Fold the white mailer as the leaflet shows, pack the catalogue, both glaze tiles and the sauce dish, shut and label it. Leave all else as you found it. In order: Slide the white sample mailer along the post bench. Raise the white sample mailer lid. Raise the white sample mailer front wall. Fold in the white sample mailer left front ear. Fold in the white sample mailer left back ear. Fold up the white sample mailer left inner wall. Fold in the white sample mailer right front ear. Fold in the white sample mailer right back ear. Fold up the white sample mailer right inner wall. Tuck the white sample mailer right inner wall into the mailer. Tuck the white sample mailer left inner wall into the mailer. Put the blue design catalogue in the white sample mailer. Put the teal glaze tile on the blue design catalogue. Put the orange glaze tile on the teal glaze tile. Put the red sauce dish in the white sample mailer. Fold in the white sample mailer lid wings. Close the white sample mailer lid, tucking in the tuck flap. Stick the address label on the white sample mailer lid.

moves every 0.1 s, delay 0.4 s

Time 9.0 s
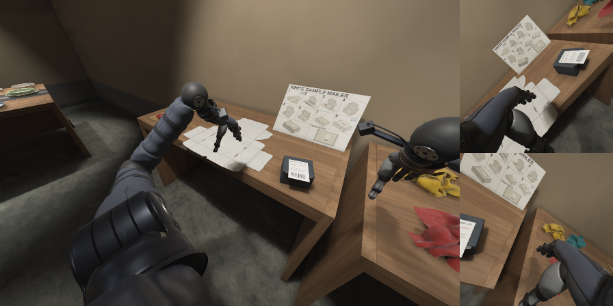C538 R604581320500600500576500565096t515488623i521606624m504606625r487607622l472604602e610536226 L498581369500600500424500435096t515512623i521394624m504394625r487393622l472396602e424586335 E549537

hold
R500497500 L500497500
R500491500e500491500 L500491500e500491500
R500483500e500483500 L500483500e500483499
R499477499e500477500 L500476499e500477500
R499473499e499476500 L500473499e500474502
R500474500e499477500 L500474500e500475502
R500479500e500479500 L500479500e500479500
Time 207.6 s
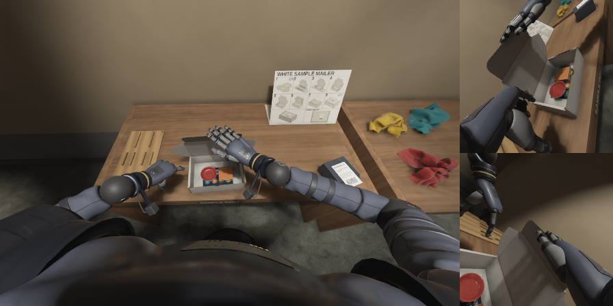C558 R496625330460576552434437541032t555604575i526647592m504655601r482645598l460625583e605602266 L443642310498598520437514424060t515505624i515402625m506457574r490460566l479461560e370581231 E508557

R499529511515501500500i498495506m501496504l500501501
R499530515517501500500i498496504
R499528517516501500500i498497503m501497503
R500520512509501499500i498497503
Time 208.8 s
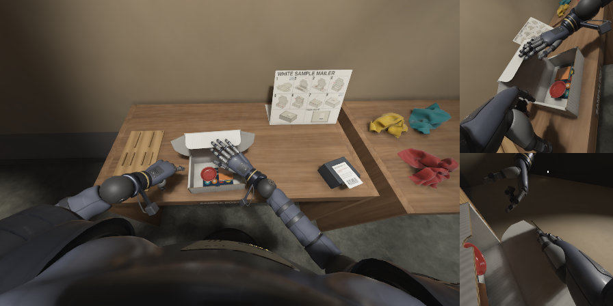C558 R495647337458552575436425516029t555604575i527641599m504654601r482645597l460623585e576628234 L443642310498598520437514424060t515505624i515402625m506457574r490460566l479461560e370581230 E508557

R519463489475500497500i500501499m500498502
R523462491476500497500i501502498m500500501
R533468494479500497500i501502498m499503497
R544478497482499498500m499503497
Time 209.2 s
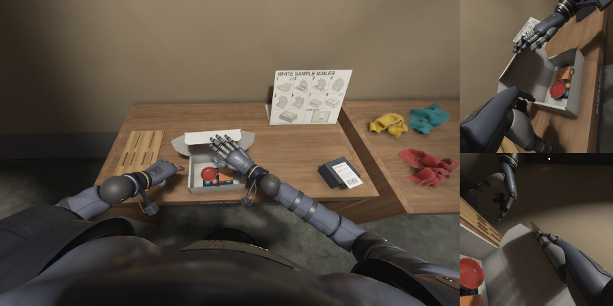C558 R496637332460566563435431531028t555604575i526641599m505652603r482645597l460623585e598615251 L443642310498598520437514424060t515505624i515402625m506457574r490460566l479461560e370581230 E508557

R553489501486499499500
R556497504489499499500
R551501505491499499500
R543502507492499500500
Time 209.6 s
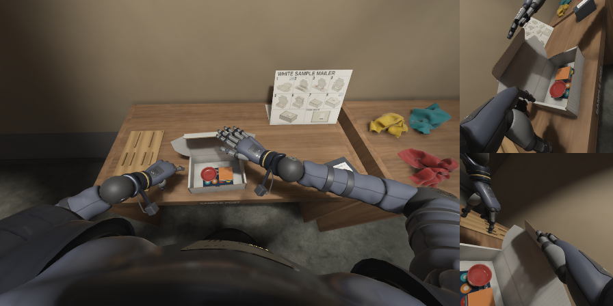C558 R507623327463585538433448552028t555604575i526643597m506651604r482645597l460623585e616586269 L443642310498598520437514424060t515505624i515402625m506457574r490460566l479461560e370581230 E508557

R538506510493499500500
R535511516494499500500
R534514519494498499500e483456526
R536518523494496499500e479469528
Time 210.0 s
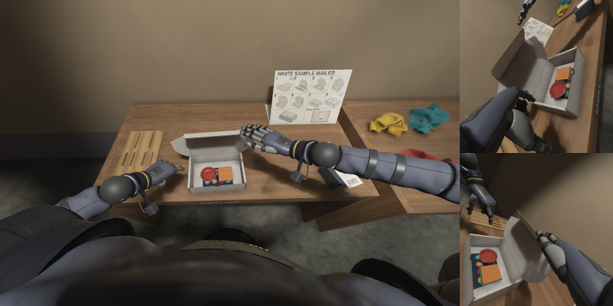C558 R529621327464591522431459560030t555604575i526643597m505653602r482645597l460623585e628561265 L443642310498598520437514424060t515505624i515402625m506457574r490460566l479461560e369581230 E508557

R538524528493495500500e479488528
R530520522494495500500e484501522
R514510509e493504510
R503503501
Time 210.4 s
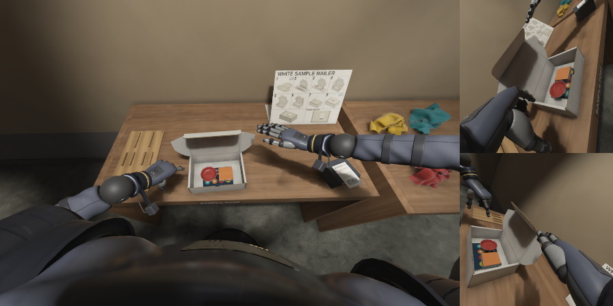C558 R545624333463592513430464562030t555604575i526643597m505653602r482645597l460623585e626541271 L443642310498598520437514424060t515505624i515402625m506457574r490460566l479461560e370581230 E508557

hold
hold
hold
hold
